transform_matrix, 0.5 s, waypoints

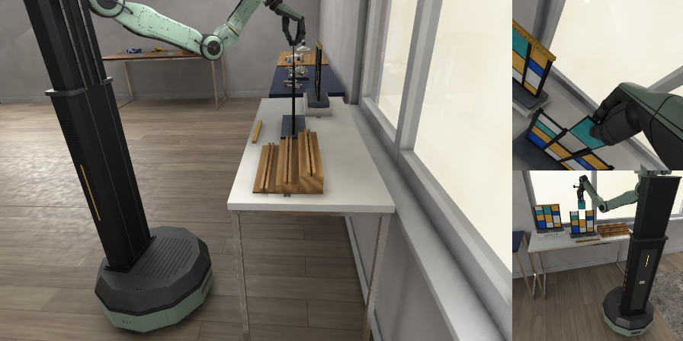R 672 464 1223, 6 -3 -100, 98 21 5, 0, tips 19 45 149, 27 65 151, 5 64 150, -16 63 146. Base. Camera 874 -1091 1381, -23 86 -46, 97 23 -5
matrix: -0.205 0.977 0.056 0.672 0.978 0.207 -0.032 0.464 -0.042 0.048 -0.998 1.223; gripper: 0.000; thumb: 0.019 0.045 0.149; index: 0.027 0.065 0.151; middle: 0.005 0.064 0.150; ring: -0.016 0.063 0.146
base: 0.000 0.000 0.000

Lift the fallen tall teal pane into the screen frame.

matrix: -0.206 0.978 0.047 0.673 0.978 0.207 -0.033 0.465 -0.042 0.039 -0.998 1.157; thumb: 0.018 0.064 0.143; index: 0.026 0.051 0.146; middle: 0.005 0.059 0.147; ring: -0.016 0.061 0.145
